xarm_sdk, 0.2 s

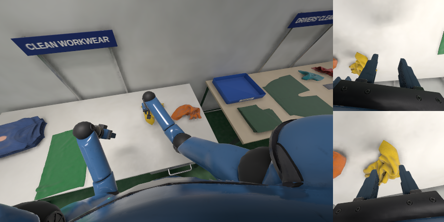R 620 5 1022, 24 7 -97, -2 100 6, 46. L 451 261 1091, 31 -7 -95, 35 94 4, 46. Base. Head -12 55. Camera 101 -15 1751, 56 -12 -82, -21 -98 0
right.set_servo_cartesian([619.6, 4.9, 1021.8, 176.2, 14.0, -179.5])
right.set_gripper_position(419)
left.set_servo_cartesian([450.9, 261.1, 1090.9, 177.5, 18.3, 159.0])
left.set_gripper_position(417)
base.move(0.0, 0.0, 0.0)
head.move(-12.1, 55.0)

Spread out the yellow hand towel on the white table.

right.set_servo_cartesian([619.8, 5.0, 1011.4, 176.2, 14.0, -180.0])
left.set_servo_cartesian([451.1, 261.1, 1080.6, 177.5, 18.3, 159.0])
base.move(0.0, 0.1, 0.0)
